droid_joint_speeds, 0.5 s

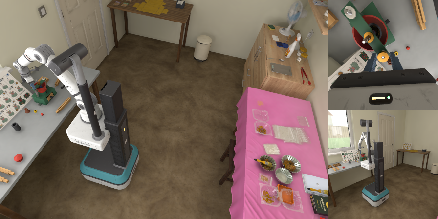R joints 8 32 97 0 52 -68, 607 -77 192, -1 0 -100, -86 50 1, 37. Torso joints 486. Base. Camera -667 831 1441, 12 -63 -77, -96 -27 7

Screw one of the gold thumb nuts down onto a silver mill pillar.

[-0.01, 0.00, 0.00, -0.02, 0.00, -1.96, 0.66, 0.000, 0.000, 0.000, 0.000]
